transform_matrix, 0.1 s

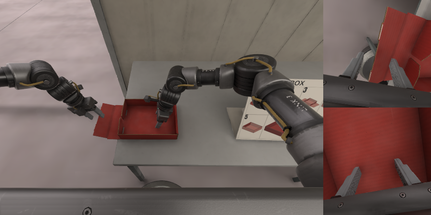R 489 19 817, 0 26 -96, 100 -1 0, 73. L 486 327 854, 0 -27 -96, -1 -96 27, 56. Base. Head 0 55. Camera 120 0 1448, 58 0 -82, 0 -100 0
right matrix: 0.006 1.000 0.003 0.489 0.964 -0.006 0.264 0.019 0.265 0.001 -0.964 0.817; gripper: 0.073
left matrix: 1.000 -0.006 0.002 0.486 -0.005 -0.961 -0.275 0.327 0.004 0.275 -0.961 0.854; gripper: 0.056
base: 0.000 0.000 0.000
head: -0.001 0.959

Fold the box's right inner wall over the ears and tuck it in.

right matrix: 0.005 1.000 0.003 0.489 0.965 -0.006 0.261 0.019 0.261 0.002 -0.965 0.808
left matrix: 1.000 -0.006 0.001 0.491 -0.005 -0.914 -0.406 0.360 0.004 0.406 -0.914 0.841; gripper: 0.060
base: 0.000 0.000 0.001
